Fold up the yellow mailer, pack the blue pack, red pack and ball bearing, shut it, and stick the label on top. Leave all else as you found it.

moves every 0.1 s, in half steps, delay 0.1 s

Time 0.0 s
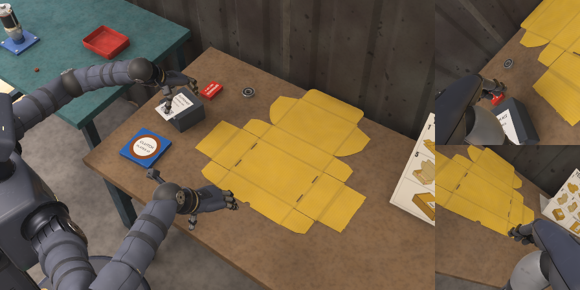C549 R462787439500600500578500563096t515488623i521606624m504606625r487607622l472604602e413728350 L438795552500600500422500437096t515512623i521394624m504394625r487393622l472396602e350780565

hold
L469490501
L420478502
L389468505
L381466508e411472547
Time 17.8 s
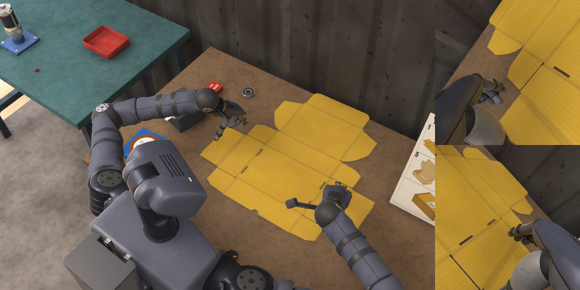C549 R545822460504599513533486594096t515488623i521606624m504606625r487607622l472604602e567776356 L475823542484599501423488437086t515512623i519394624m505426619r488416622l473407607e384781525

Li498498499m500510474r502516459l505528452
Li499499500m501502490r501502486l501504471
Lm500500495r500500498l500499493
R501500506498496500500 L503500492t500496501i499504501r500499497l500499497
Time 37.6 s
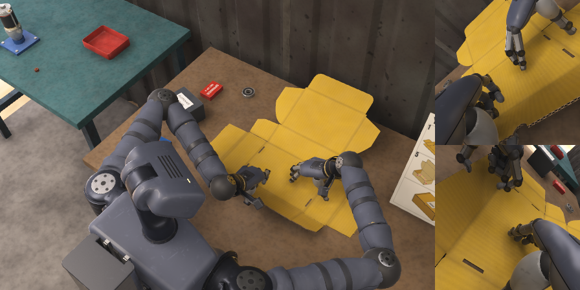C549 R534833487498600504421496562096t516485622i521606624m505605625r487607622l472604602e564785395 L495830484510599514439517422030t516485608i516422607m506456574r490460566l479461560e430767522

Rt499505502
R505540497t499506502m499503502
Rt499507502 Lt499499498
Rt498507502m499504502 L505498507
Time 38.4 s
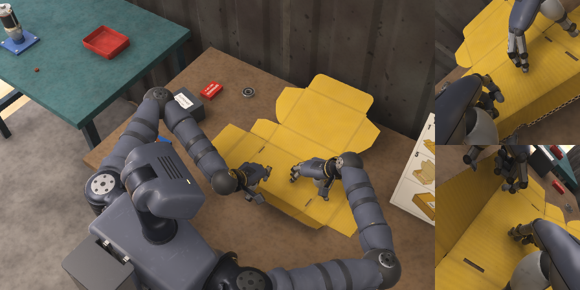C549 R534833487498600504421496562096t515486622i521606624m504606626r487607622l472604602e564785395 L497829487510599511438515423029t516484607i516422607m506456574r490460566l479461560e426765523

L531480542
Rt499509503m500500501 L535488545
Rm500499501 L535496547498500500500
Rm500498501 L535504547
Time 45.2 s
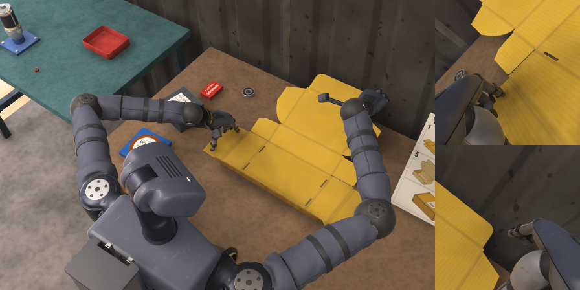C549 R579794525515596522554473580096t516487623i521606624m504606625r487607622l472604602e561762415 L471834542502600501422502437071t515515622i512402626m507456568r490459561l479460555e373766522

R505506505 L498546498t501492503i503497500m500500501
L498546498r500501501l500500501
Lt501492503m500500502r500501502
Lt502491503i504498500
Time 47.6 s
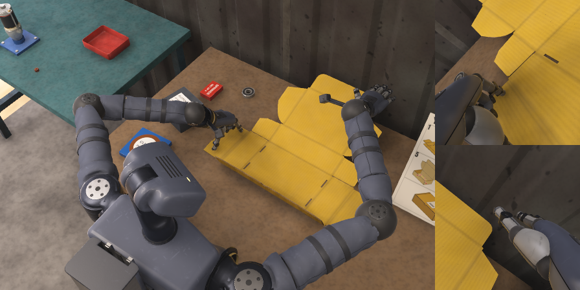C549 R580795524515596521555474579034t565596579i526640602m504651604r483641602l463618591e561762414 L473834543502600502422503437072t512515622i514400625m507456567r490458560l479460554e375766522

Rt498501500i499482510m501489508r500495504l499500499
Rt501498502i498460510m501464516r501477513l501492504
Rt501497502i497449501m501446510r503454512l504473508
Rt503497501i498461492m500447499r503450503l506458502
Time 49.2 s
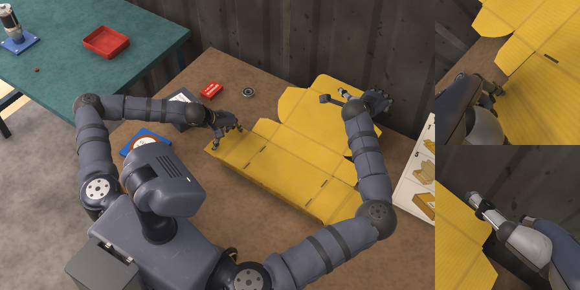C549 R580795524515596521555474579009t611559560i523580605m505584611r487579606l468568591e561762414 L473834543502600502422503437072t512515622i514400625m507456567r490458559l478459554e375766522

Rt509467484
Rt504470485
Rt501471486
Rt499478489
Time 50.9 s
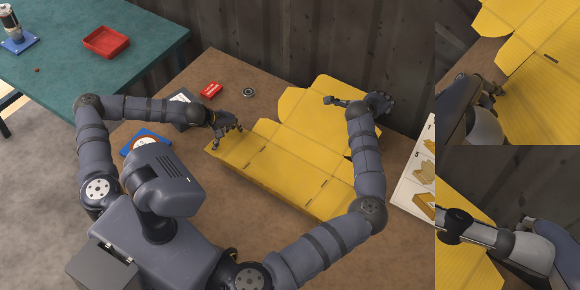C549 R585805531515597521555474579066t622501531i523580605m505584611r487579606l468568591e558766420 L473834543502600502422503437072t512515622i514400625m507456567r490458559l478459554e375766522

R524582535500500500500
R518580525
R515578521
R509574516e477530525
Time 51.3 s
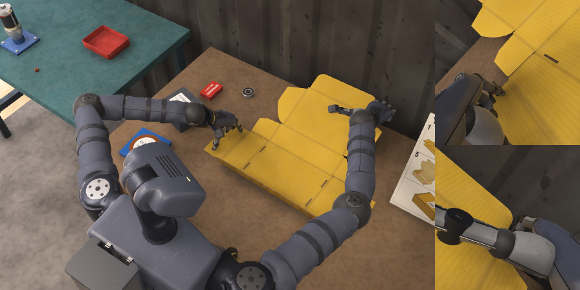C549 R590821537514597521555475580066t622501531i523580605m505584611r487579606l468568591e551775429 L473834543502600502422503437072t512515622i514400625m507456567r490458559l478459554e375766522

R494556497e505518493
R479532478e533506463
R477504472
R478482476
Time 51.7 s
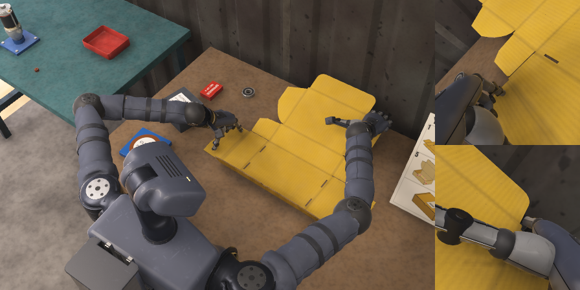C549 R587831534515597521555474579066t622501531i523580605m505584611r487578606l468568591e552779428 L473834543503600502422503437072t512515622i514400625m507456567r490458559l478459554e375766522

R483460483
R484446485
R479432480
R474424473e525456464 Le496518497
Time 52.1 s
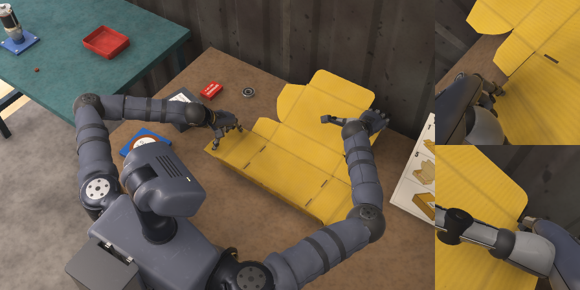C549 R583820529515596522555474579066t622501531i523580605m505584611r487578606l468568591e558775420 L473834543503600502422503437072t512515622i514400625m507456567r490458559l478459554e375766522

R469424466e523456459
R464428459e522462457
R459434454e520466455
R456442450e518470452
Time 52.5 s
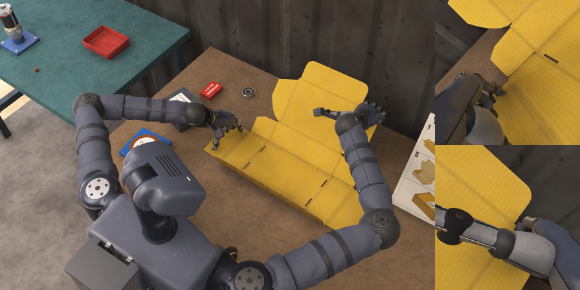C549 R575802519515596522555473579066t622501531i523580605m505584611r487578606l468568591e563766411 L473834543503600502422503437072t512515622i514400625m507456567r490458559l478459554e375766522

R453450445e517472450
R449458440498498502500e515476450
R448468438498496502500e513482449
R448474436498492502500e511484449
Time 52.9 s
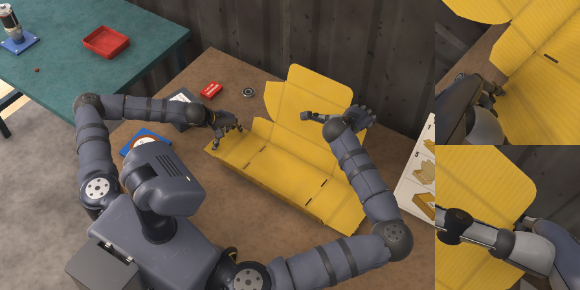C549 R564791506515596522554473580067t622501531i523581605m505584611r487578606l468568591e567760400 L473834543503600502422503437072t512515622i514400625m507456567r490458559l478459554e375766522

R448482434496484501500e513492439
R451490433495476503500e512498433
R457502432491464505500e508502428
R463508435487454506500e504502428
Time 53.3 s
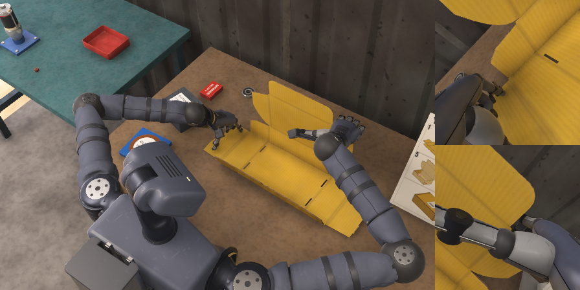C549 R552787489511597522542475587067t622501531i523581605m505584611r487578606l468568591e569759387 L473834543503600502422503438072t512515622i514400625m507456567r490458559l478459554e375766522

R468516442485448505500
R471522446485444504500
R472532449484442501500
R472540450484442501500
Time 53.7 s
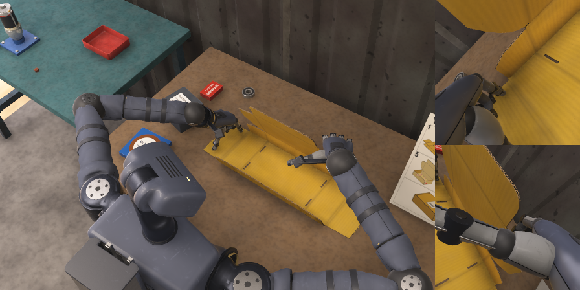C549 R544791475502599514504486599067t622501531i523581605m505584611r487578606l468568591e570760372 L473834543503600502422503437072t512515622i514400625m507456567r490458559l478459554e375766522

R471550454480442499500
R471556458478446496500
R477554470482456497500
R488540486488466498500
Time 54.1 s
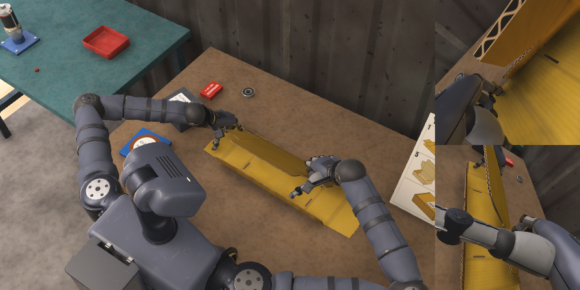C549 R537801463500600501463499593067t622501531i523581605m505584611r487578606l468568591e570764367 L473834543503600502422503437072t512515622i514400625m507456567r490458559l478459554e375766522

R519504518496476499500
R551470547504486503500e502492533
R566462562505492505500e501486539
R570468565505494505500 Le498516500
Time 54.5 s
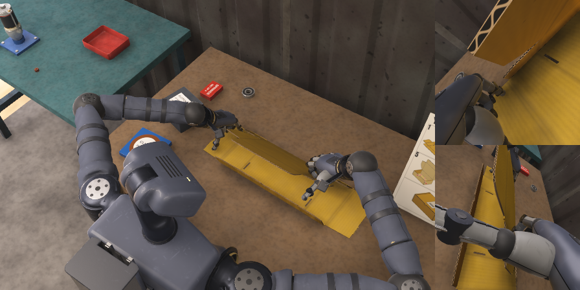C549 R543799467500600501449499586067t622501531i523580605m505584611r487578606l468568591e570765371 L473834543503600502422503437072t512515622i514400625m507456567r490458559l478459554e375766522

R572478567506492503500
R576488566506490503500
R581502557506490503500
R586508543506490503500
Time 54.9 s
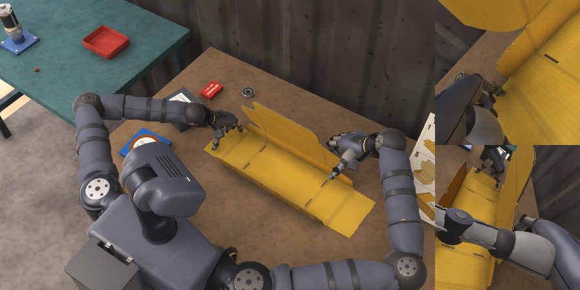C549 R559794480496600505443494582067t622501531i523580605m505584611r487578606l468568591e570763383 L473834543502600502422503437072t512515622i514400625m507456567r490458559l478459554e375766522

R590516518505486505500
R592520494505484505500
R590520475506482503500
R581520467504482503500
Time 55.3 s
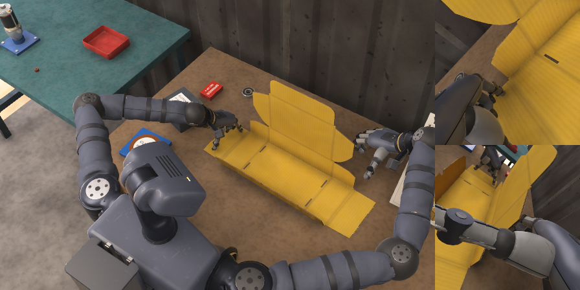C549 R579797481491599509434487574066t622501531i523580605m505584611r487578606l468568591e569767392 L473834543502600502422503437072t512515622i514400625m507456567r490458559l478459554e375766522

R550514482
R516508499498496498500
R501504506498498498500
hold
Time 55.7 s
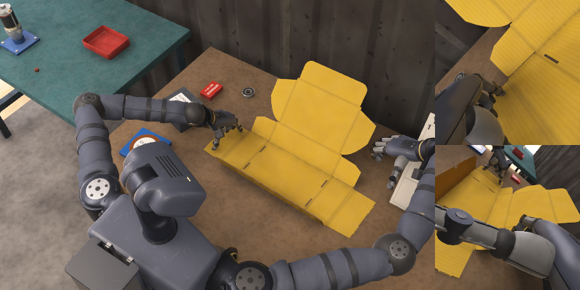C549 R587799477490599510429486569066t622501531i523580605m505584611r487578606l468568591e568768395 L473834543503600502422503437072t512515622i514400625m507456567r490458559l478459554e375766522

hold
hold
Rt497494516i499503506m500496499r500499500
Rt481485547i497510516m500481493r501489496l501496499
Rt456480568i494519518m500467481r502473485l503488496
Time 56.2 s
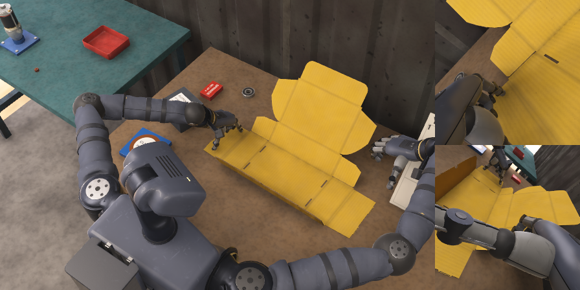C549 R587799477490599510429486569067t622501535i523581606m505584611r487578606l468568591e568768395 L473834543503600502422503437072t512515622i514400625m507456567r490458559l478459554e375766522

Rt426484567i493521511m501466470r503465473l507476484
Rt412500547i495513503m501478472r502474469l509476475
Rm500492485r501487476l509484477
Rt465507507i499501500m501498493r501497487l506495486
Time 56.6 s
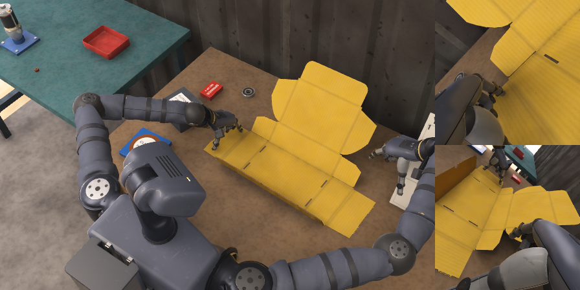C549 R587799477490599510429486569080t551481616i516605624m505547582r489544580l473545576e568768395 L473834543503600502422503437072t512515622i514400625m507456567r490458559l478459554e375766522

Rt490502501m500499496r500499494l502499494
Rt496501500l501499496
hold
hold
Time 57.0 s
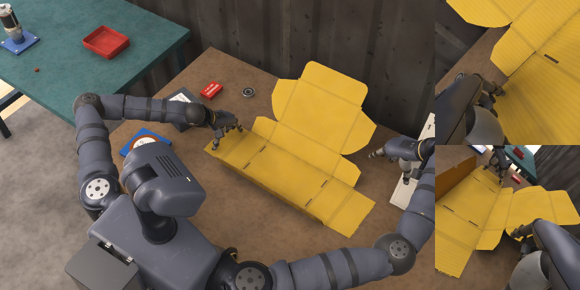C549 R587799477490599510429486569073t517487623i515606624m506544575r490540567l479540561e568768395 L473834543503600502422503437072t512515622i514400625m507456567r490458559l478459554e375766522

R496536522500516502500t499510502i500496502 L494516501
R491568539502530502500t499516501i500488502e505528472 L496492497
R489580541504534503500t500518496 L517474485500496498500t502491503m500500499
R490570535504532503500t500512493i500487496 L538460466500494498500
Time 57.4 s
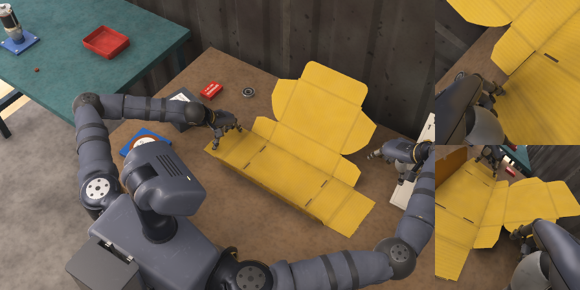C549 R586806481490599511437485577061t515496624i515601625m506544574r490540566l479539560e569771393 L472833542502600501422502437066t514510624i515400626m507456567r490458559l478459554e374766522

R495542517504520501500t500505494i500490492 L562468446502490498500t500504499i500495499m500500506r501503504l500501502e563482513
R499516504502508500500t500504500i500494500l500500499 L574488436502488498500m500501507
Rt499500500i500502502 L550498456m500500506
R498500502t502500500i500499498 L517500487500498500500m500500503r500500502l500500502
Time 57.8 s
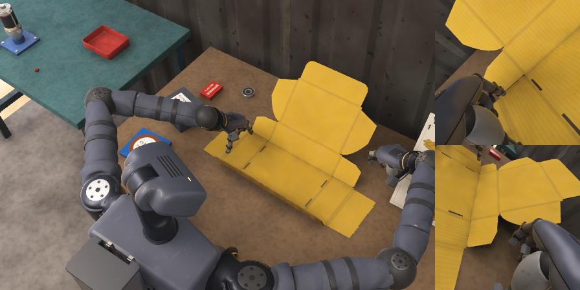C549 R585816486491599514450483585042t515508618i515586620m506544574r490540566l479539560e569776390 L485827532503600502427503432064t515508624i515400625m507457571r490461562l478460555e386763524

Rt499499498l501500500
Rt500499498i500498495 L496500501
Lr500499502l501501503
L502500498
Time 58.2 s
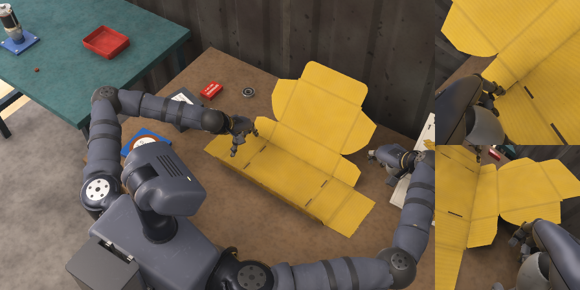C549 R584816486491599514450483585041t515508618i515585619m506544574r490540566l479539559e569776390 L486827530503600502427503431066t515510624i515399625m507457574r490461564l478460557e388763525

hold
hold
Re500490500 L532496467500494500500e546490504
R500500500 L566492434502490500500e591490504
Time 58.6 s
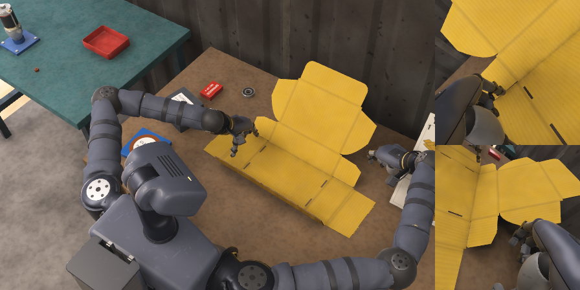C549 R585816486491599514450483585042t515508617i515585618m506544574r490540566l479539559e569776390 L487827530503600502427503431067t515510624i515399625m507457574r491460566l479461559e389763525

L582492423502488500500e608496498
L580500427500486500500e607500490
L558514447500490500500
L534528469
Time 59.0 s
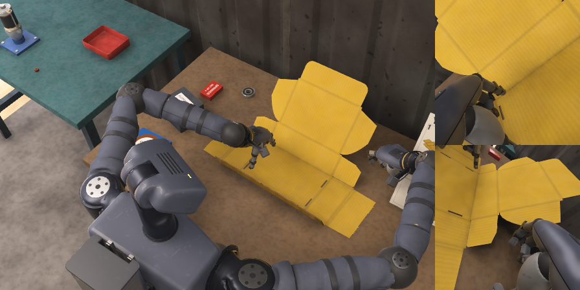C549 R585816486491599514450483585042t515508617i515585618m506544574r490540566l479539559e569775390 L503826515502600502434503425067t515510624i515399625m507457574r491460566l479461559e410761524

L515534486500498500500
L503536494
L500532498
L500526500
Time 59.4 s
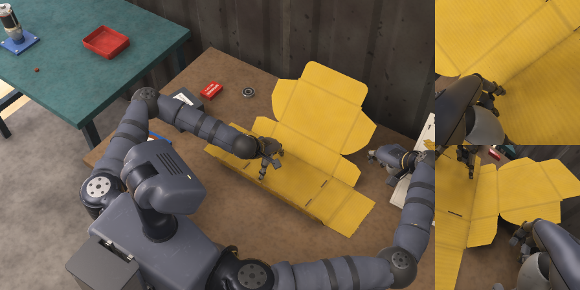C549 R585816486491599514450483585042t515508617i515585618m506544574r490540566l479539559e569775390 L507832510502600503436503423067t515510624i515399625m507457574r491460566l479461559e418766522

L496530499
L496538499t502498501
L494538499t503497501i500497499
Lt503495502
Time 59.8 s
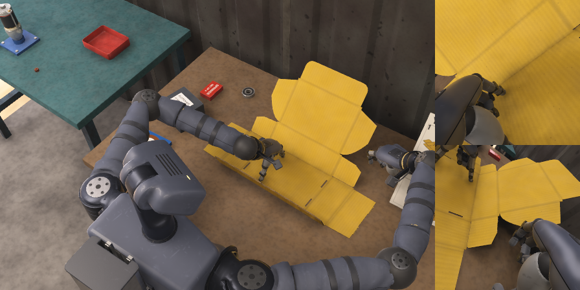C549 R584815486491599515450483585042t515508617i515585618m506544574r490540566l479539559e569775390 L508834511502600501436502423070t513513622i515399625m507457574r491460566l479461559e418767522

Lt504495502i501497499
Lt505494502i501497499
Li501496499
hold
R502500502 Lt506493503
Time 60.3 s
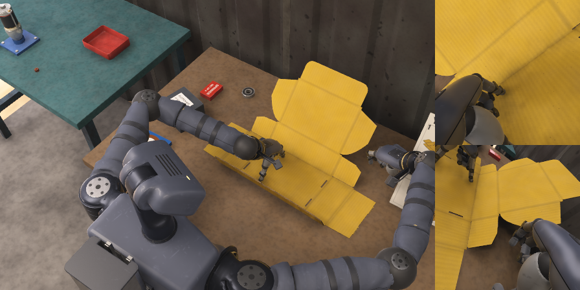C549 R584815486491599515450483585042t515508617i515585618m506544574r490540566l479539559e569775390 L508834510502600501436502423070t513513623i515398625m507457574r491460566l479461559e418767522

R504500501 Lt506492503
R504500501 Li501497499
Lt506492503
Lt507492503
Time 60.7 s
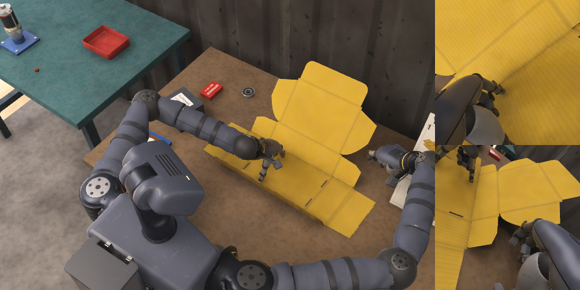C549 R584815485491599515450483585042t515508617i515585618m506544574r490540566l479539559e569775389 L508834510502600501436501424070t513512623i515397624m507457574r491460566l479461559e418767522

Lt507491503
R501510506
R497532518 Lt507491503
R495552528498500500500
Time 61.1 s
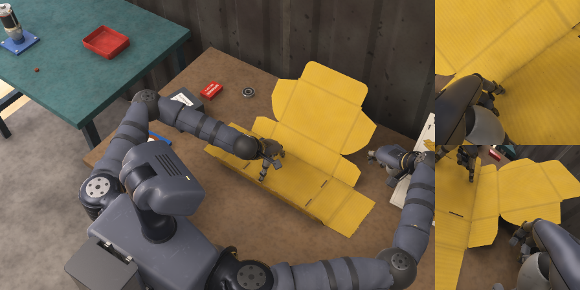C549 R584816486491599515450483585042t515508617i515585618m506544574r490540566l479539559e569775390 L508834510501600501435501424069t514511623i515397624m507457574r491460566l479461559e418767522

R493560531 Lt508490503
R490554525498498500500
R479538502500486500500
R467520480506472501500 Lt508489503
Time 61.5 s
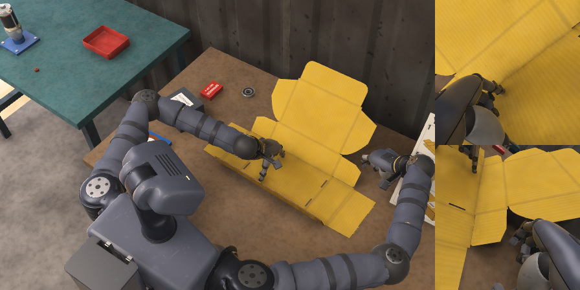C549 R581827490491599513448484584042t515508617i515585618m506544574r490540566l479539559e568780395 L508834510501600501435501424070t514512623i515397624m507457574r491460566l479461559e418767522

R461506467513468498500
R452502461517472493500e509506439 Lt508488503
R445502466525482484500e510502419
R441496476530492479500
